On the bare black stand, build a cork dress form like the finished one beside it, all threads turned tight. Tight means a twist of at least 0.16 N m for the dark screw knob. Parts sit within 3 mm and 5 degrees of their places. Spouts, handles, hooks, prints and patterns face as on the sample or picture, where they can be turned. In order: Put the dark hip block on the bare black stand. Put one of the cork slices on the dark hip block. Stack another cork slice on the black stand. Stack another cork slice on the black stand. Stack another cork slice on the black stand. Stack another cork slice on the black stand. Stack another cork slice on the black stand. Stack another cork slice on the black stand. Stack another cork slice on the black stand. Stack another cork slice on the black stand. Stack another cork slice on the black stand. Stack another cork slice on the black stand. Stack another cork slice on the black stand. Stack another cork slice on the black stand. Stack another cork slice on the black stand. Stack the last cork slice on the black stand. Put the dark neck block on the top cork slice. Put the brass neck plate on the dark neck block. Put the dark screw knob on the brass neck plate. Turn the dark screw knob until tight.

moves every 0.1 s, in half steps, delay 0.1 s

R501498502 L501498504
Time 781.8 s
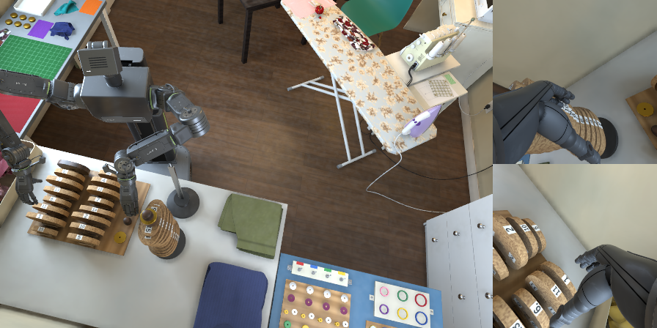C565 R304830363501600500505500400081t513490603i518589604m503590605r489590602l476588586e276740440 L411802346500600500495500600080t513510603i518411604m503410605r489410602l476412586e474748411

L501492504
L500482506
L499458511498500501500
L498432517496500499500e496470522
L496404524496498499500e489446536
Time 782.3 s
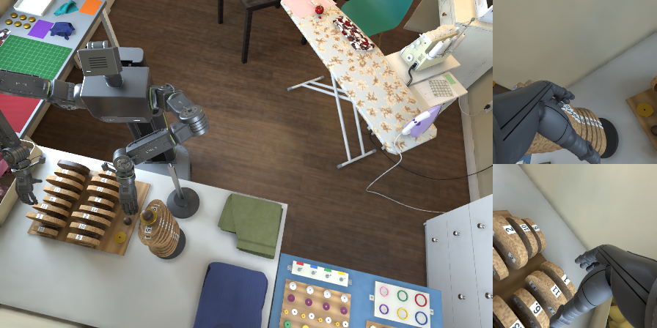C565 R304830363501600500505500400081t513490603i518589604m503590605r489590602l476588586e276739440 L411798347500600500495500600080t513510603i518411604m503410605r489410602l476412586e474748412

L494382531494498500500e482434546
L499370534494498500500e480426557
L508368535494498500500e486434562
L526374534494498500500e496440569
L549382534492498500500e515458569
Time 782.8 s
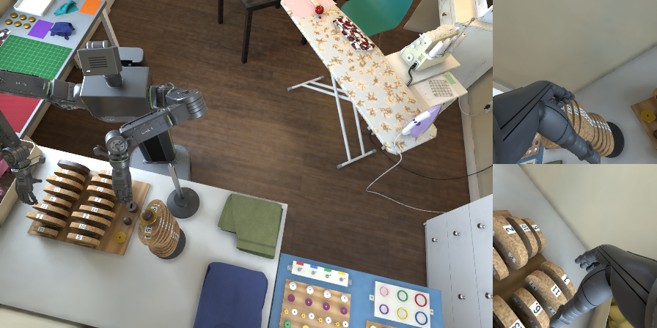C565 R304830363501600500505500400081t513490603i518589604m503590605r489590602l476588586e276739440 L411773353501600495493505600080t513510603i518411604m503410605r489410602l476412586e471733424

L574396534492498500500e535478567
L594406532492498500500e552498561
L608426531494500500500e561514556
R503498503 L619446526494500500500e568526552
L628472521496498499500e573538548
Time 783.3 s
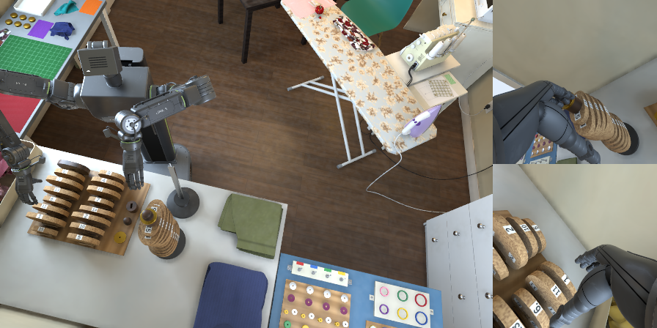C565 R304830363501600500505500400081t513490603i518589604m503590605r489590602l476588586e276739439 L426756358500600490493510599080t513510603i518411604m503410605r489410602l476412586e478731435

L635492517495498497500e577548545
L639506514495498497500e578558543
L640514512e574564542
L642518511496498499500
L642518511496498499500
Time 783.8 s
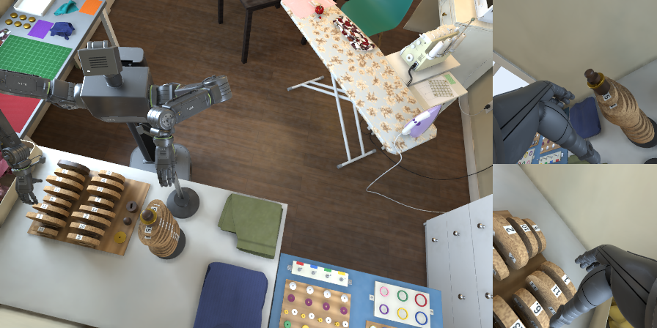C565 R304830363501600500505500400081t513490603i518589604m503590605r489590602l476588586e276740440 L456755361501599487492513599080t513510603i518411604m503410605r489410602l476412586e497743446

L640520512496498499500
L640522512
L638528510498498499500
L637534508496498499500
L636538506
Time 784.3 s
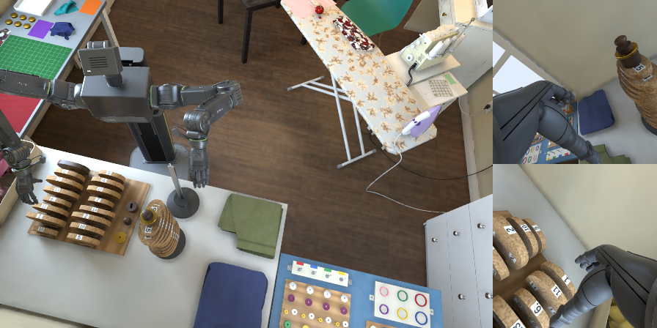C565 R304830363501600500505500400081t513490603i518589604m503590605r489590602l476588586e276740440 L481759362501599484491516598080t513510603i518411604m503410605r489410602l476412586e505755451

L636542506
L636542504498500499500
L636542504
L634542505497498497500
L635542507495498497500
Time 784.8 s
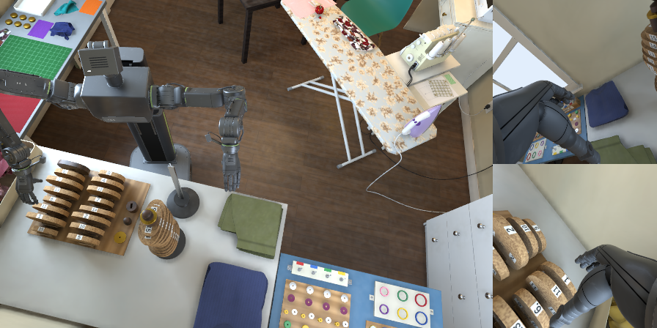C565 R304830363501600500505500400081t513490603i518589604m503590605r489590602l476588586e276740440 L509768362501598482491518598080t513510603i518411604m503410605r489410602l476412586e511768456

L635542507
L635542507
L628540505498498499500
L618536505498498499500
L594528503
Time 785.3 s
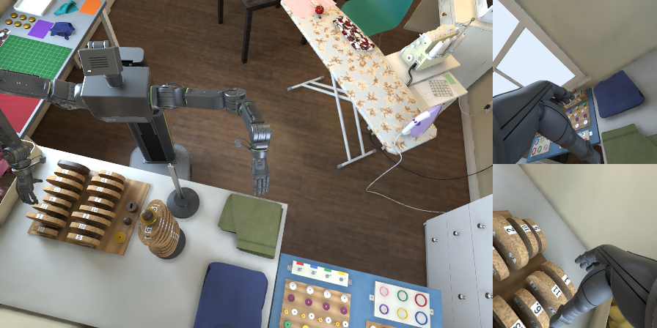C565 R304830363501600500505500400081t513490603i518589604m503590605r489590602l476588586e276740440 L538777363501598480490520598080t513510603i518411604m503410605r489410602l476412586e512773455

L568518504
L540510503e494488493
L519504503498500499500
hold
hold
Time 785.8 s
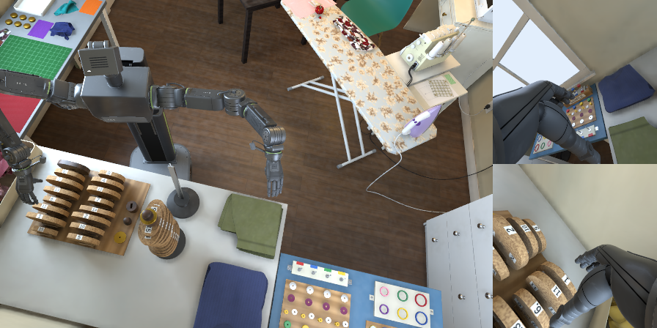C565 R304830363501600500505500400081t513490603i518589604m503590605r489590602l476588586e276740440 L547780363502598479490521597080t513510603i518411604m503410605r489410602l476412586e511772453

hold
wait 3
L495496504
L495494504
hold
L497496503
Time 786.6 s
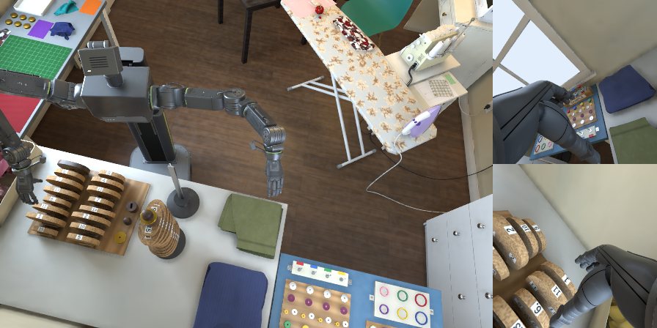C565 R304830363500600500505500400081t513490603i518589604m503590605r489590602l476588586e276740439 L547780363502598479490521597080t513510603i518411604m503410605r489410602l476412586e511772454

hold
hold
B499500499
B494502496
B485504489
B474507482
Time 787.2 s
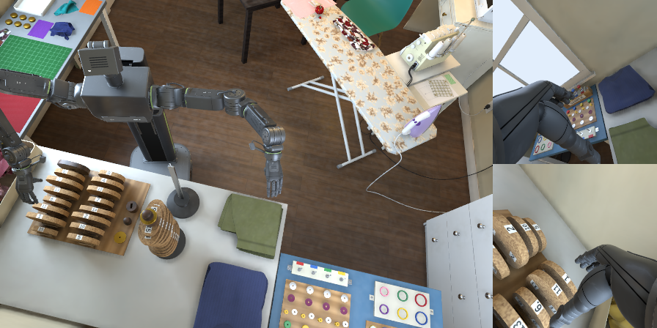C565 R303830365501600501504501400081t513490603i518589604m503590605r489590602l476588586e276740441 L546780363502598479491521597080t513510603i518411604m503410605r489410602l476412586e511772454

B464510474
B455513468
B448515462
B442517459
B438518455
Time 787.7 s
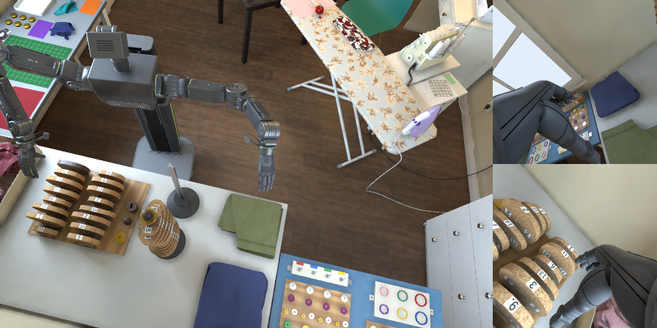C565 R297830397501600500493500400081t513490603i518589604m503590605r489590602l476588586e277739472 L538780369499598479502521598080t513510603i518411604m503410605r489410602l476412586e513772462

B435519453
B433520451
B433520452
B436519454
L501500502 B440518457
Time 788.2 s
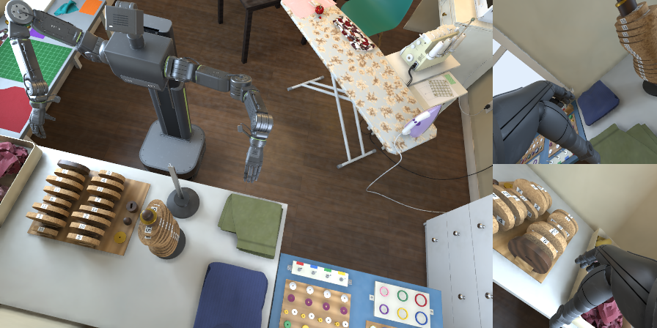C565 R294830448501600500476500403081t513490603i518589604m503590605r489590602l476588586e287740524 L526780378496598479519521596080t513510603i518411604m503410605r489410602l476412586e517772474

B445516460
B452514465
B460511471
B469509478
B479506485
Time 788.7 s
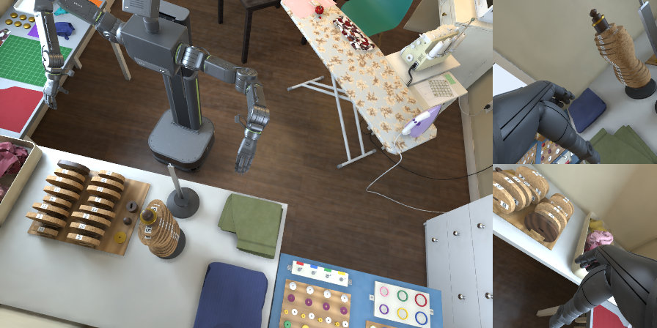C565 R297829486500600500463500407081t513490603i518589604m503590605r489590602l476588586e301740564 L519780387493598480531521593080t513510603i518411604m503410605r489410602l476412586e523772483

B490503492
hold
hold
hold
hold
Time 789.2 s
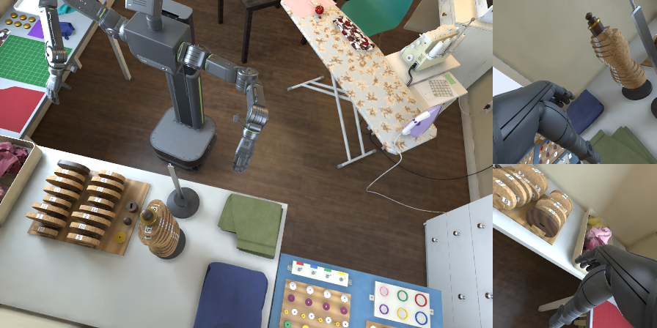C565 R298830491501600500462500408081t513490603i518589604m503590605r489590602l476588586e305740572 L517780387493598480533521592080t513510603i518411604m503410605r489410602l476412586e524772484

hold
hold
hold
hold
hold
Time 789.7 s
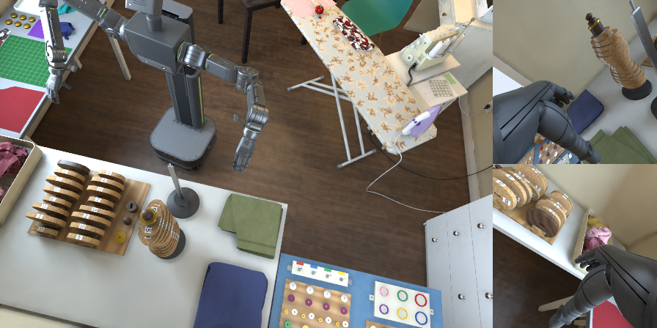C565 R298830491501600500462500408081t513490603i518589604m503590605r489590602l476588586e305740572 L518780388493598480533521592080t513510603i518411604m503410605r489410602l476412586e524772484

hold
hold
R499498504
R488496503498502501500
R464488506494506502500e493512521
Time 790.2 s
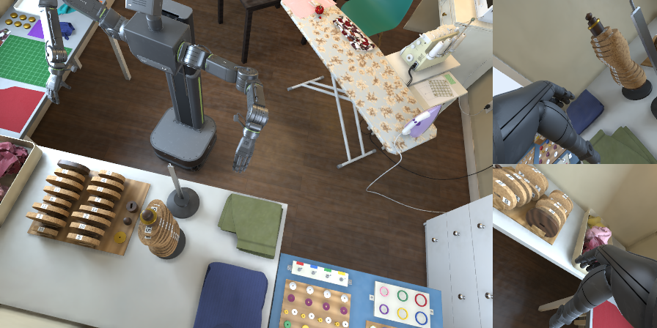C565 R298830491500600500461500408081t513490603i518589604m503590605r489590602l476588586e305739572 L518780388493598480533521592080t513510603i518411604m503410605r489410602l476412586e524772484

R433478512486514504500e487524545
R398472522481520505500e479542568
R368472534477526506500e474562586
R351482545476530504500e470588593
R344502551476532502500e465614592
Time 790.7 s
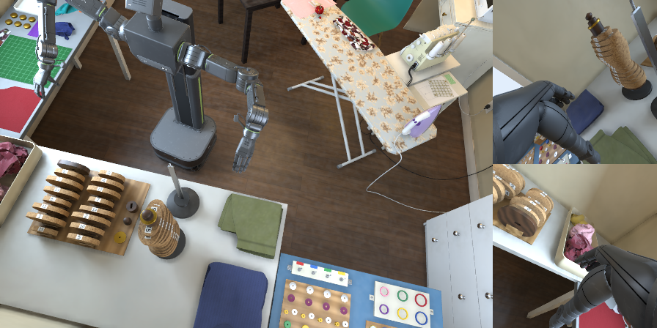C565 R281825494497599490452490413081t513490603i518589604m503590605r489590602l476588586e303745582 L518780388493598480533521592080t513510603i518411604m503410605r489410602l476412586e524772484

R352530549477530500500e461640579
R369560536481524497500e461656556
R396588508486516494500e460668521
R428606472490506494500e460670482
R462612429495494495500e465662447
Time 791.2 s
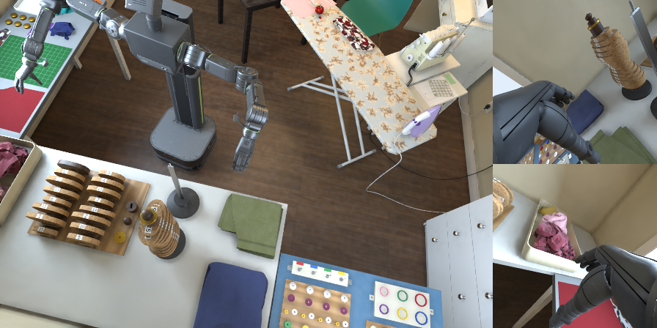C565 R255834500497597476437480425081t513490603i518589604m503590605r489590602l476588586e296770596 L517780388493598480533521592080t513510603i518411604m503410605r489410602l476412586e524772484

R492604394500484500500e468644413
R515584372504476505500e476612388
R531556357507470511500e482576372
R539528355507468517500e490550372
R540506367507470519500e494524379
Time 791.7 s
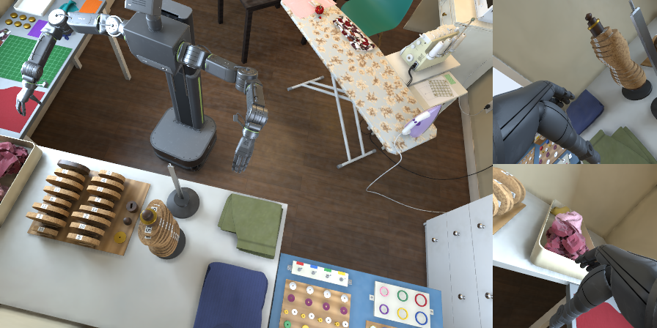C565 R255852476499597477450480416081t513490603i518589604m503590605r489590602l476588586e289799576 L517780387493598480533521592080t513510603i518411604m503410605r489410602l476412586e524772484

R535494387505474519500e499508397
R529486415505480517500
R518486445503486512500
R509490473502492508500
hold
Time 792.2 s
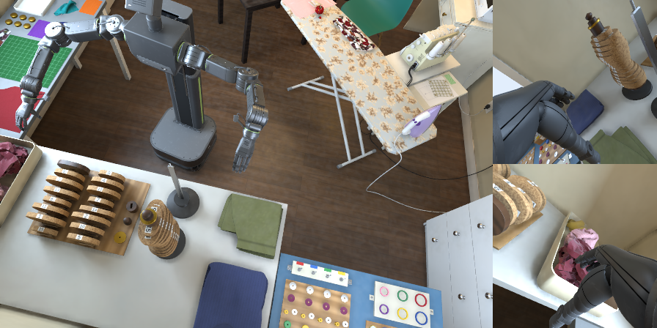C565 R260851459492598480463479409081t513490603i518589604m503590605r489590602l476588586e289800562 L518780387493598480533521592080t513510603i518411604m503410605r489410602l476412586e524772485

hold
R501500502
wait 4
R501498504
hold
R501498504
hold
hold
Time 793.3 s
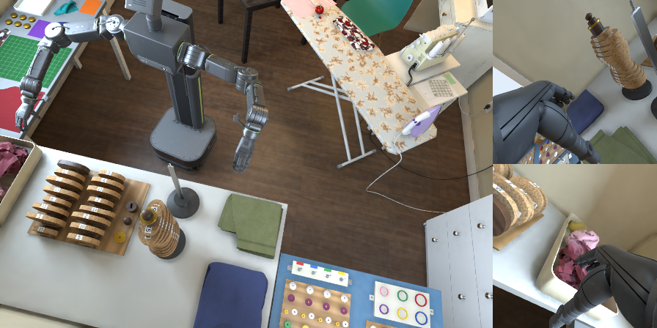C565 R260851458491598480465478409081t513490603i518589604m503590605r489590602l476588586e289800561 L517780388493598480533521592080t513510603i518411604m503410605r489410602l476412586e524772485

R504500499499500498500
R520504482500498494500
R552512448505494486500e508498444
R593514408509490479500e516492400
R631506373515484477500e530472365
R659484353519482480500e548452334
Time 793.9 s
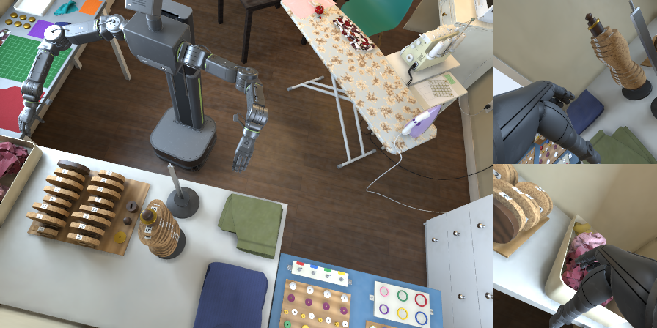C565 R267852452498598482466482408081t513490603i518589604m503590605r489590602l476588586e290800554 L517780388493598480533521592080t513510603i518411604m503410605r489410602l476412586e524772485

R668454348522480488500e567428328
R660422359522482498500e585408334 Le498500501
R639400379519486507500e597398353
R609392404512490513500e595400385
R579402433506494515500e579420418
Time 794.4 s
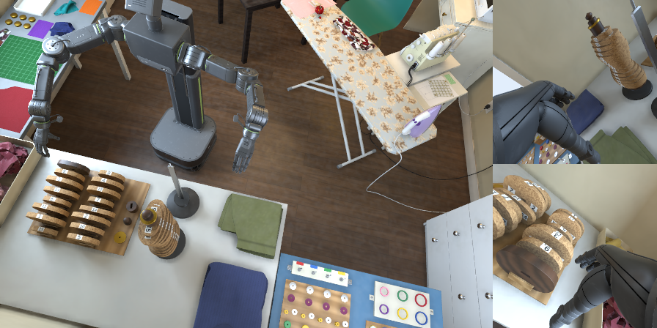C565 R298844424507600497477499403081t513490603i518589604m503590605r489590602l476588586e303786522 L518780387493598480533521592080t513510603i518411604m503410605r489410602l476412586e524772485

R547430460503498512500e557448449
Re532474473
hold
hold
hold
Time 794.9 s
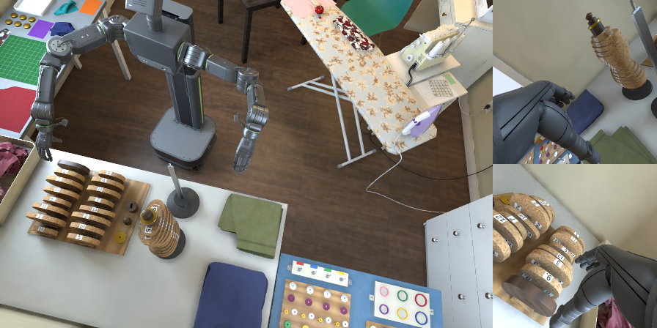C565 R308831414500600500479500402081t513490603i518589604m503590605r489590602l476588586e313775512 L518780387493598480533521592080t513510603i518411604m503410605r489410602l476412586e524772485

hold
R505508503499500504500t500501500i500499500m500499500r500499500l500499500
R511522501498498509500t500506501i500494501m500493500r500493500l500495503
R521548501496498518500t500512501i500489501m500488500r500488500l500492504
R529570498495496526500t500515501i500486501m500488500r500488500e514524482
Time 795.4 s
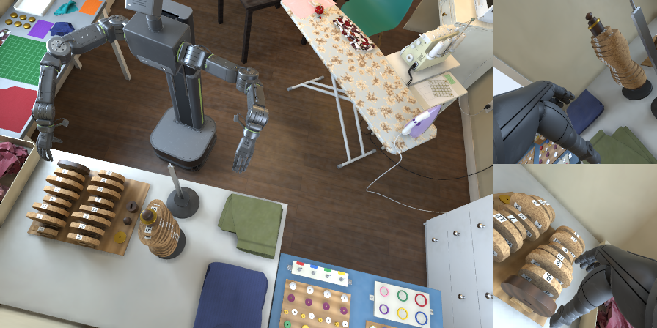C565 R309832414498600500479500402081t513492604i518586605m503587605r490587602l476586587e313775512 L518780387493598480533521592080t513510603i518411604m503410605r489410602l476412586e524772485

R534586497492496533500t500512500i500488500m500488500r500488500l501492503e517536479
R536590496493496535500t500511500i500489500m500488500r500488500l501492502e521544478
R532576497494496531500t500512500i500489500m500488500r500488500l500488501e521540480
R522554498496498522500t500512500i500489500m500488500r500489500l500486501e518536483
R513530501t501511498i500495499m500498499r500495500l500493500e512522491
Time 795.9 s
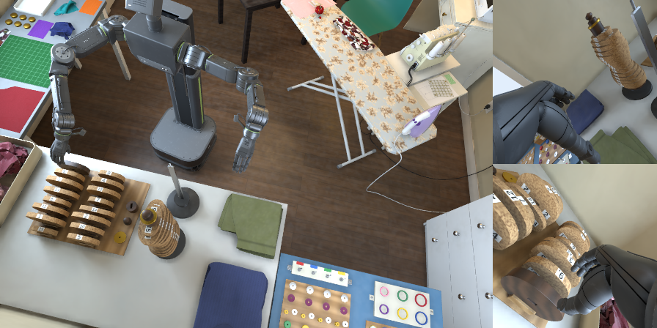C565 R314848413478597496482492402043t513512605i518566606m503567605r490567602l477571592e316781508 L518780387493598480533521592080t513510603i518411604m503410605r489410602l476412586e524772485

R505512503t500499500i500498500m500499500l500499500
Rt500501500i500498500m500497500r500498500l500498500
Rt501514497i500491498m500494499l500497500
Rt500501500i500499500m500499500l500498500
Rt500508498i500496499m500497499l500499500
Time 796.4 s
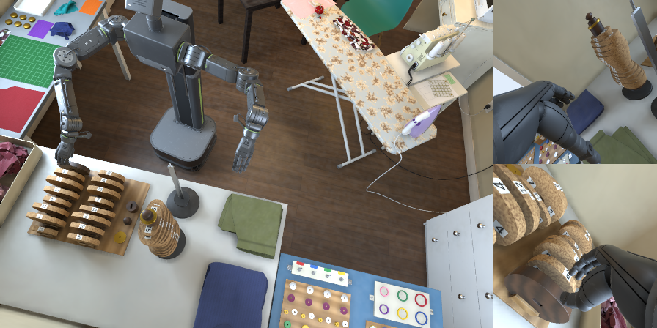C565 R316852413473596495483490402024t513522604i518557605m503559605r490560602l477562592e317783507 L518780387493598480533521592080t513510603i518411604m503410605r489410602l476412586e524772485

Rt499493502i500504501m500500501
hold
R497498503
Rt500498500i500501500
hold
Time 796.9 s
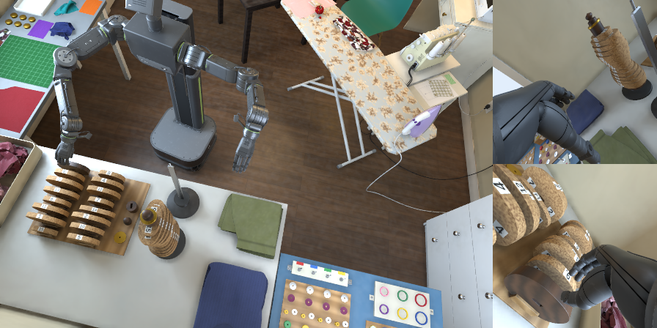C565 R316852412473596495483490402027t512520605i518559605m503559606r490560602l477561592e317783507 L518780387493598480533521592080t513510603i518411604m503410605r489410602l476412586e524772485

R499500504
hold
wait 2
R497514503
R495532504
R493550504
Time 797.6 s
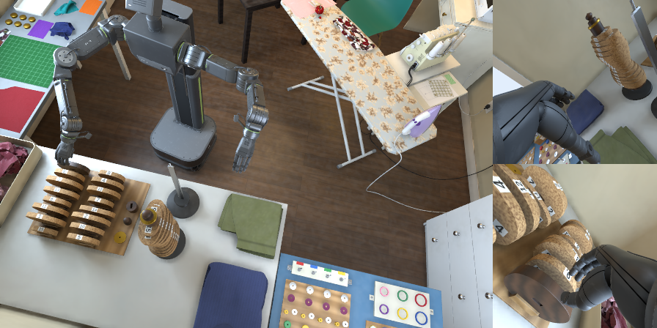C565 R316853412473596495483490402027t512520604i518559605m503559606r490560602l477561592e317783507 L518780387493598480533521592080t513510603i518411604m503410605r489410602l476412586e524772485

R491558505
R491554505498500501500
R493548506
R495534505
R497522505
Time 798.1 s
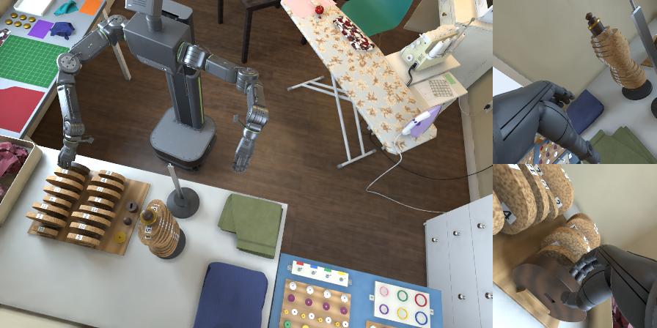C565 R314863413473596495483490402027t512520604i518559605m503559606r490560602l477561592e318790506 L518780387493598480533521592080t513510603i518411604m503410605r489410602l476412586e524772485

hold
hold
R499500502
Rt500503500i500498500m500497500r500497500l500497500
Rt500505500i500495500m500494500r500495500l500495500
Rt500505500r500495500l500495500
